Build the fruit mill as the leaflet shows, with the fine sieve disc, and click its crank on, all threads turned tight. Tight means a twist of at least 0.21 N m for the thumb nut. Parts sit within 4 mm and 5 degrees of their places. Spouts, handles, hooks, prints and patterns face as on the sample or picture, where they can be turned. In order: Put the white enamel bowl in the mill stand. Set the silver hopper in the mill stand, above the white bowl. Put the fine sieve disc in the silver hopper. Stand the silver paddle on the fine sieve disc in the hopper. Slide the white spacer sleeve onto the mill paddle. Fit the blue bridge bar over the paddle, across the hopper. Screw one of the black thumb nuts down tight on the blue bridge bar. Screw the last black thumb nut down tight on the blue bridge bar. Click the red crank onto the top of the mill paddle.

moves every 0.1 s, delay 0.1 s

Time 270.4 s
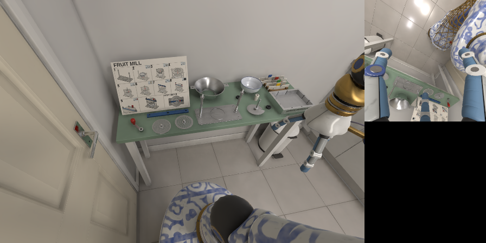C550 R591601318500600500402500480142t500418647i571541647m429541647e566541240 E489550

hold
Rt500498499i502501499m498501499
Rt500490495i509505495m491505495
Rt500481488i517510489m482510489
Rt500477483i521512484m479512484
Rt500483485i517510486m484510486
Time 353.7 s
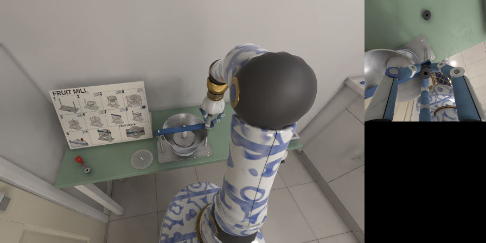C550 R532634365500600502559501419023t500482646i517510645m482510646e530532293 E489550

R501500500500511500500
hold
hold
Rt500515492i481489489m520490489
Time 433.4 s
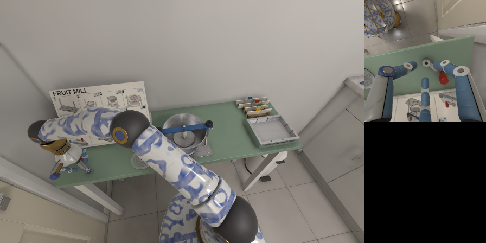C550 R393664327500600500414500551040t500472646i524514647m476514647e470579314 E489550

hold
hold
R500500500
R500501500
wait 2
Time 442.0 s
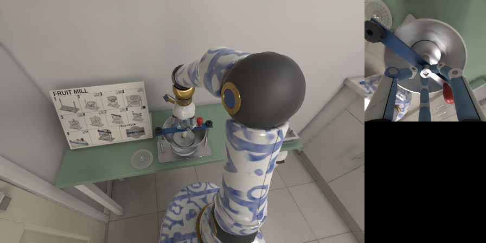C550 R505636361502600502592497539014t500486643i514511644m487505645e527532295 E489550

hold
R500511500t500532477m542479456
R500507500
R501502500
R501498500
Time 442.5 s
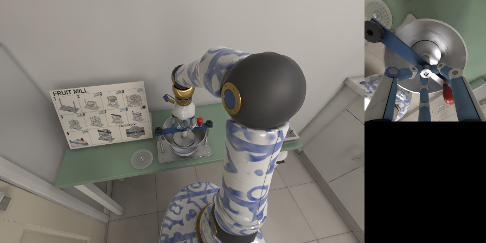C550 R505636360502600501592497539014t500486643i513511645m487504645e528532294 E489550

R500497500
R500496500m544481455
Ri464469459m546484455
hold
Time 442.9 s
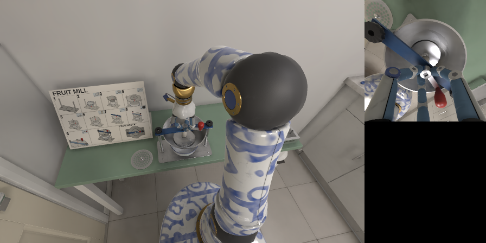C550 R505635360502600500592498539015t500487643i507515644m483498644e528532293 E489550

Ri471464461m548493457
Rt500527480i470465460m536496467
R504495498
R504490498
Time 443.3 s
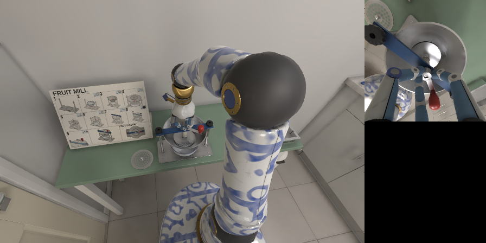C550 R504635360502600501592498539013t500490641i502518643m492487639e528532293 E489550

R504486497
R504487497
hold
R500502501t500521486i485468475m532503478
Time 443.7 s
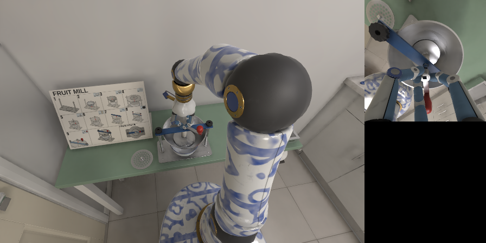C550 R505632360502600501592498539015t500494640i490518637m493482636e528532292 E489550

R499505500t500505500i500483497m523505488
R500506500t500508497i496480492m528502481
R500506500t500484513i524496517m499519509
R500504500t500488512i522494516m501518507
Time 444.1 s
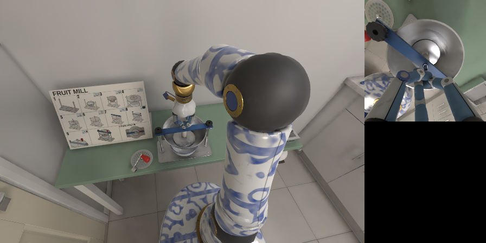C550 R505633360502600500592498539014t500508634i482508631m496484640e528532293 E489550

Ri524495514
hold
hold
hold
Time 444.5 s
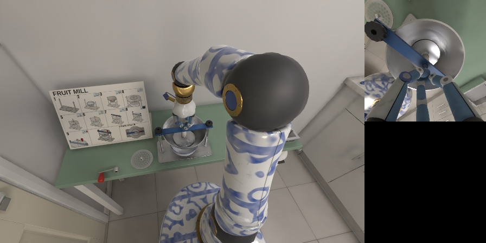C550 R505634360502600501592498539005t500503641i488509639m490492646e528532293 E489550

Rm506509500
R499502500t500499500i508489501m516502493
Rt500513490i491479485m534492474
Rt500519484i485476476m540489464
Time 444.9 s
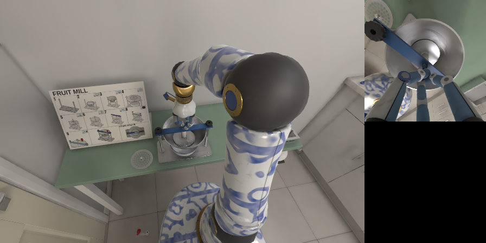C550 R505634360502600501592498539004t500504642i489510639m491493646e528532293 E489550

Rt500527475i479471464m545487449
Rt500525477i482472467m541491454
Rt500501500i507485501m517505492
Rt500482511i528495516m497517508
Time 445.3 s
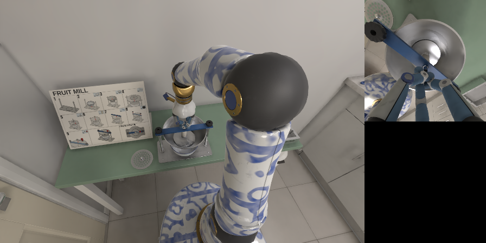C550 R505634360502600500592498539019t500514636i478509631m500485639e528532293 E489550

hold
hold
hold
hold
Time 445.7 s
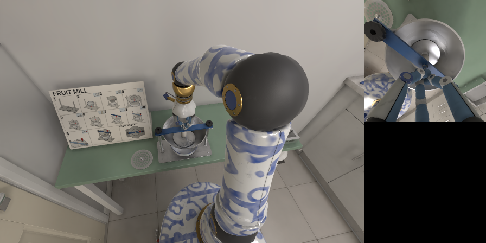C550 R505634360502600500592498539008t500505642i486508637m492489645e528532293 E489550

hold
Rm504512501
hold
hold
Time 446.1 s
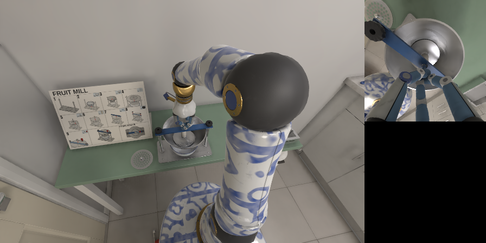C550 R505634360502600500592498538007t500505642i486508638m492490645e528532293 E489550

Rt500491505i521496509
Rm504511501
Ri521497509
hold
Rm504510502
Rt500490505
hold
Ri520497509m504509501
Rm504508501
Ri520498509
hold
Rt500492504i519497508m505507500
Rt500493504i518497507m506506500
Ri517496507
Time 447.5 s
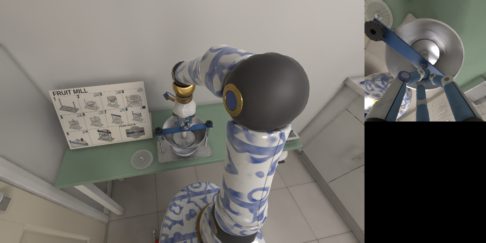C550 R505633360502600501592498538004t500503642i488509637m491491646e528532293 E489550

Rt500494503i516496507m507505499
hold
Rm507505499
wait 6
Rt500494504i515497507
R498501499
R498495499
R499488499499500501500t500493503m507505499
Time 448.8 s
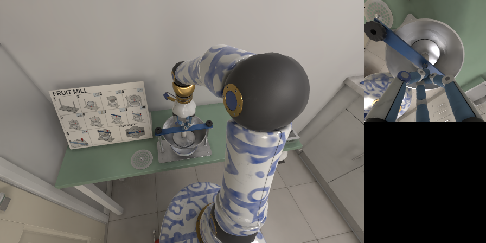C550 R505633360502600500592498538004t500503642i489509637m491491646e528532292 E489550

R500482500m507505499
R501480500500500501500
R500482500500500502500
R500486500t500495503i512503507m504502500
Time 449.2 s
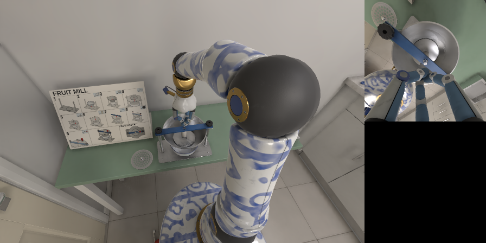C550 R505626360501600500592499538002t500500643i490507637m491489645e529531290 E489550

R500492500t500482506i521509509m495508502
Rt500467506i538519510m476519504
Rt500453504i545523506m465527502
R500500500t500463499i537513500m470524499
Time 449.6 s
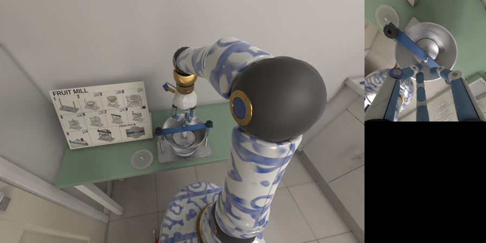C550 R505623360500600500592500538031t500477649i516519647m478500649e529531288 E489550

Ri522505499m483518498
Rt500493498i510499499m494511498
Ri503499500m499506500
R502499500m500503500
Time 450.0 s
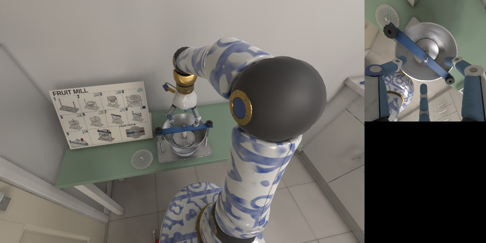C550 R505623360500600500592500538086t500449647i544527646m456521647e529531288 E489550

R510497499t500501500i500499500m500502500
R519495497
R528492495
R534490494i499499500
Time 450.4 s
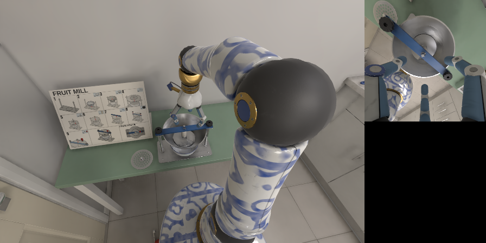C550 R511621359500600500592500539086t500449647i544527646m456524647e530530286 E489550

R536490494m501501499
R536490494i499499500
R536489495m500501500
R534490495
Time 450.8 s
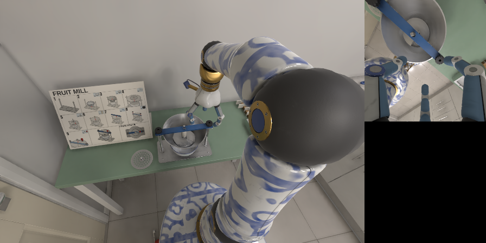C550 R526617356500600500592500538085t500449647i544526646m457524646e533529280 E489550

R528492496
R520495496
R510497498
R503499500
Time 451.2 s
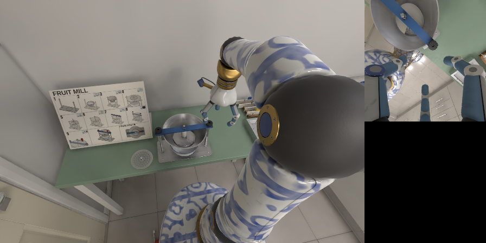C550 R537614355500600500592500538085t500449647i544526646m456525647e534529277 E489550

hold
hold
E503501
E519506
E548516
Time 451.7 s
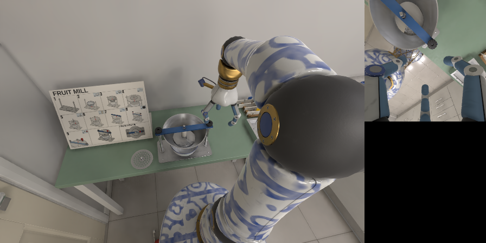C550 R537614355500600500592500538085t500449647i544526646m456525647e534529277 E489550

E582528
E612538
E631544
E637546
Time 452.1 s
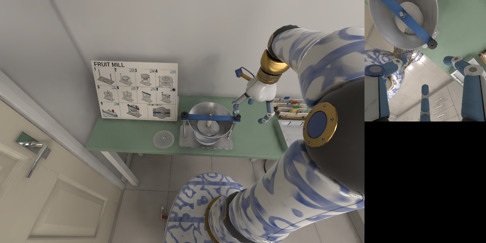C556 R571612341500600500599500510085t500449647i544526646m456525647e545528267 E506556

E627543
E604535
E570523
hold
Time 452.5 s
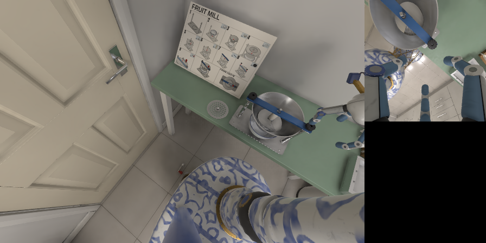C566 R617610292500600500590500456085t500449647i544526646m456525647e556525243 E538566

hold
hold
hold
hold
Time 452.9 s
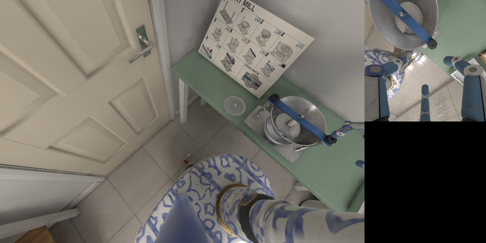C569 R623609278500600500583500445085t500449647i544526646m456525647e556524237 E545569

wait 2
E506500
E524499
E550497
E580495
E608493
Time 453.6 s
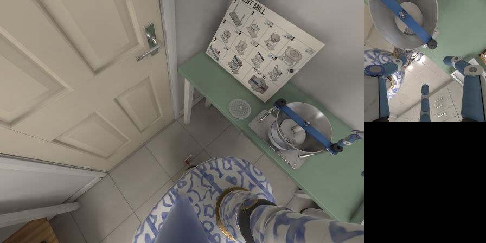C569 R626609267500600500578500438085t500449647i544526646m456525647e556525232 E550568

E632491
E651490
E663489
E668489
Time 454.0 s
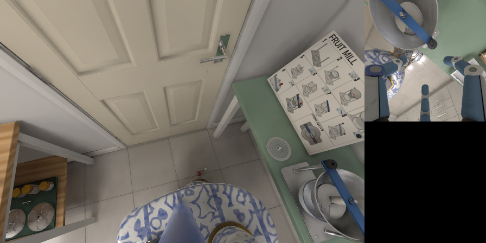C567 R623610201500600500537500407085t500449647i544526646m456525647e545525206 E580566

E666490
E657490
E641491
E619492
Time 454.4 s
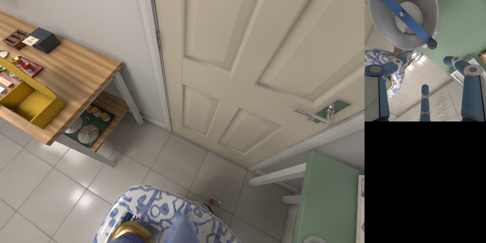C564 R569610130500600500466500406085t500449647i544526646m456525647e513525184 E621564

E592494
E562496
hold
hold
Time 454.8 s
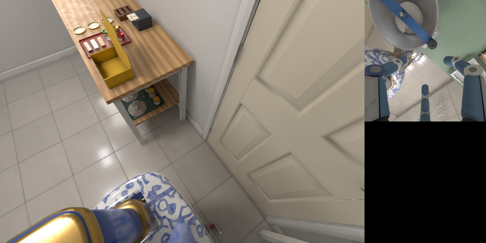C562 R516610111500600500429500430085t500449647i544526646m456525647e489526184 E647562

hold
hold
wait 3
E496500
E481501
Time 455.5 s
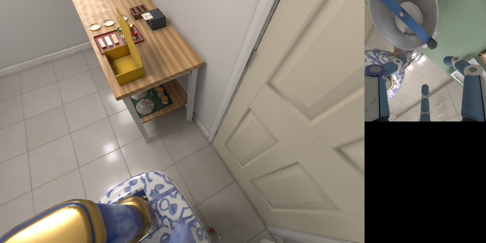C562 R509611110500600500425500434085t500449647i544526646m456525647e487526185 E650562

E456503
E428505
E400506
E375508
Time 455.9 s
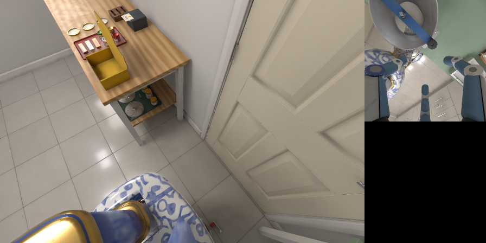C563 R528610113500600500436500423085t500449647i544526646m456525647e495526183 E641563

E355509
E340510
E332510
E330510
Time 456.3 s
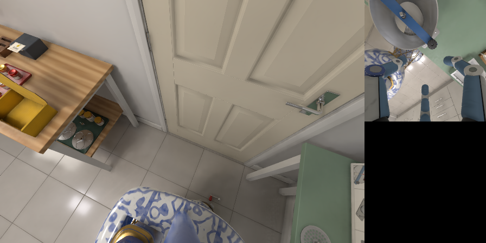C565 R593610149500600500489500401085t500449647i544526646m456525647e526525189 E608565

E336510
E347510
E365509
E388507
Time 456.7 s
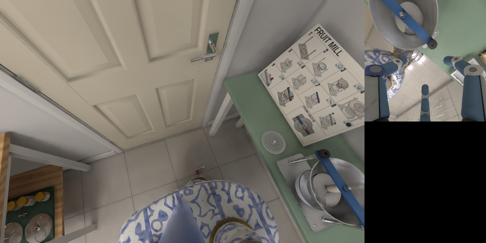C567 R629609231500600500558500418085t500449647i544526646m456525647e552525217 E566567

E415505
E446503
hold
hold
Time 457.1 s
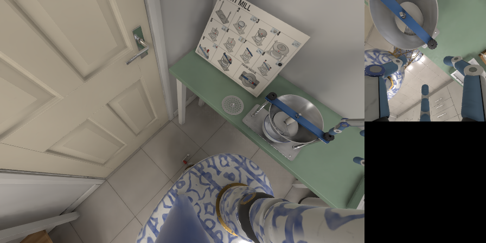C569 R621609284500600500586500449085t500449647i544526646m456525647e556524239 E542569

hold
hold
hold
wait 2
B496499500
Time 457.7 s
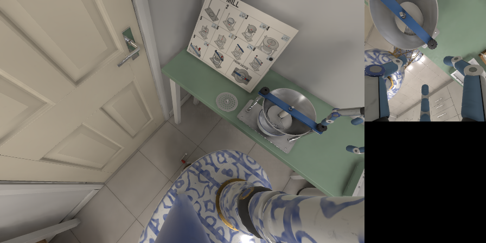C569 R619609288500600500588500452085t500449647i544526646m456525647e556524242 E540569

B485496500
B471491500
B459487500
B450485501
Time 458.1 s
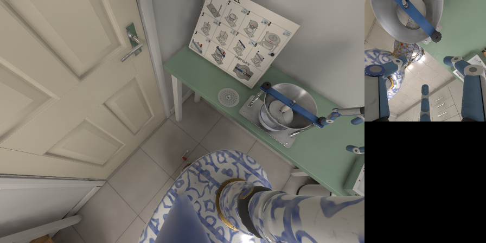C569 R619609288500600499588500452085t500449647i544526646m456525647e557524244 E540569

B445484501
B446484500
B451485500
B459488500
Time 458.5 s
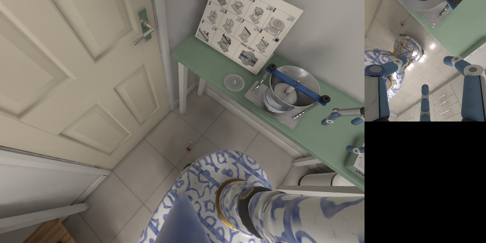C569 R619609288500600500588500452085t500449647i544526646m456525647e558524245 E540569

B470492500
B484496500
hold
hold
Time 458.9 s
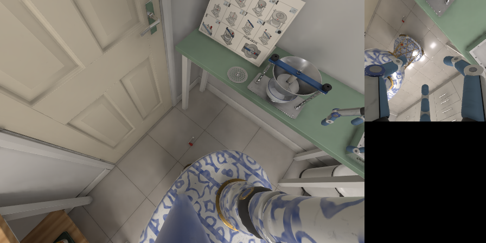C569 R619609288500600500588500452085t500449647i544526646m456525647e556524242 E540569

hold
hold
hold
hold
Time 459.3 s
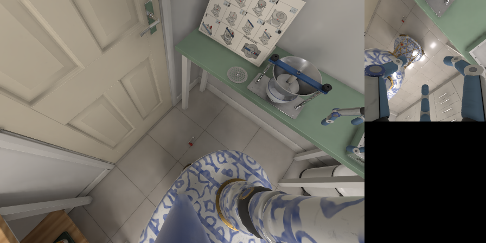C569 R619609288500600500588500452085t500449647i544526646m456525647e556524242 E540569

R496500505500493500500t500503500i497498500m503499500
R491500511500484500500t500509500i492495500m508496500
R484500520500475500500t500512500i490494500m510494500
R477501527500469500500t500512500i490494500m510494500
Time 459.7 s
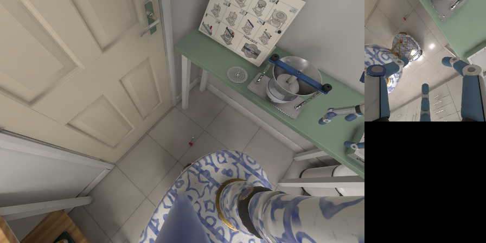C569 R616609292500600499594500467075t500455647i539523647m461523647e556524242 E540569

R471505532501467500500t500512500i490494500m511494500
R467511534501467501500t500505499i494496499m506496499
R464516534500468501500t500519494i477487491m523486491
R462520534500470500500t500503500i497498500m503498500
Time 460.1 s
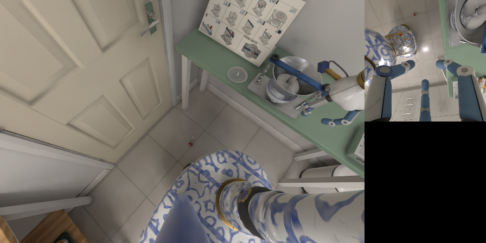C569 R603612306500600499599500516049t500468646i528516646m472516646e556525244 E540569

R460523532501472500500t500509498i490494497m511494496
R460526530501473501500t500494503i508504504m492505504
R459528528501473501500
R458530526501474501500
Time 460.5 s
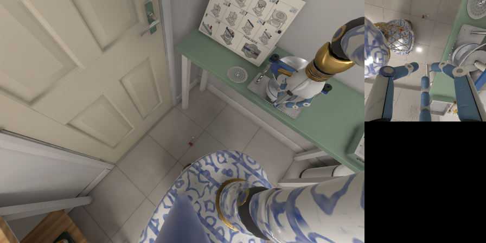C569 R586623319500600499583500556034t500474646i521512645m479512645e558526251 E540569

R456532524501475501500
R456534522501476500500t500499500
R457535519501476500500
R457536516501476501500
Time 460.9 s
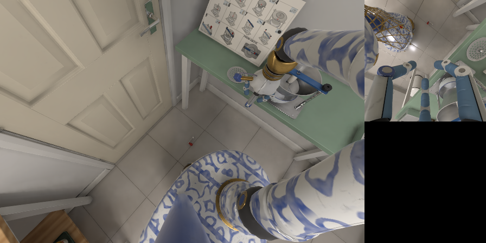C569 R567637330501600499556500583044t500470647i526515647m474515647e560528261 E540569

R458538514500477501500
R459540513501477500500
R460541511501477500500
R461542509501477500500
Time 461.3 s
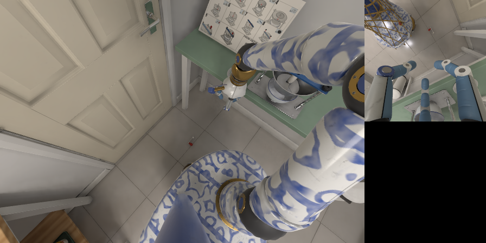C569 R548654336500600499523501597044t500470647i526515647m474515647e560534276 E540569

R463545507501477500500
R465547505501477501500
R468548504501477501500
R471550503501477500500
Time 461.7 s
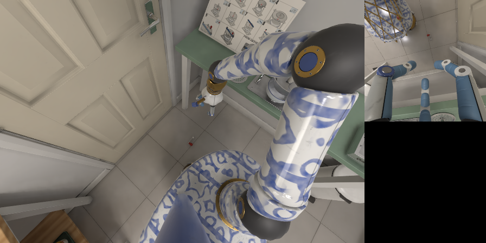C569 R532674338500600499488501599044t500470647i526515647m474515647e556545293 E540569

R476551502501477500500
R482552501501477500500
R491554501501477500500
R498556501501477500500
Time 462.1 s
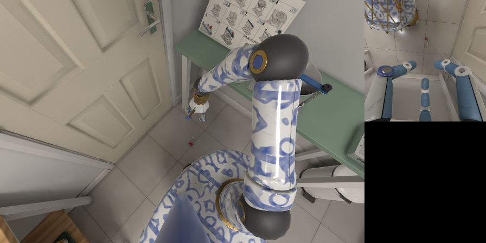C569 R522697339500600500454500589044t500470647i526515647m474515647e548561307 E540569

R502555501501478500500
R503550501501481500500
R502539500501485500500
R502527500500490500500
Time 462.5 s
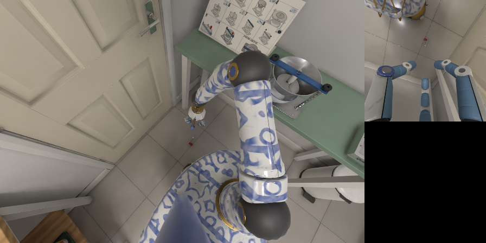C569 R522720339500600500429500570044t500470647i526515647m474515647e543580316 E540569

R502513500500495500500
hold
R500500500
hold
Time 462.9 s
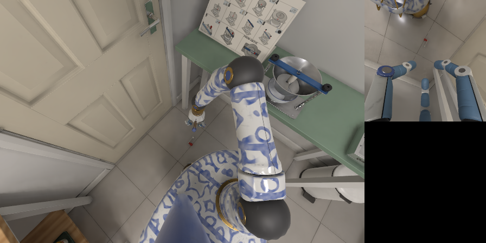C569 R522725339500600500424500565044t500470647i526515647m474515647e542586319 E540569

hold
R500501500
R500504500e502504500
R500507500e502508500
